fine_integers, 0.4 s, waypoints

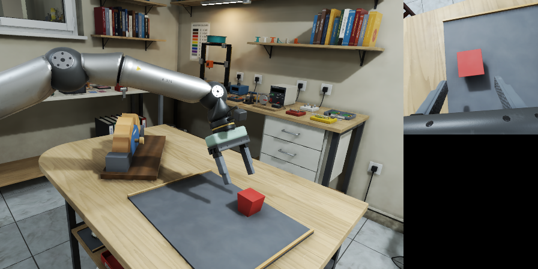R 692 -345 91, 0 -51 -86, -99 14 -8, 75. Base. Camera 162 -710 406, 68 66 -32, 71 -70 6
69217,-34512,9058,17715,-20799,5720,7522,0,0,0

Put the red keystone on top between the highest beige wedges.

69215,-36586,8176,17607,-19994,5254,7522,3,-10,1
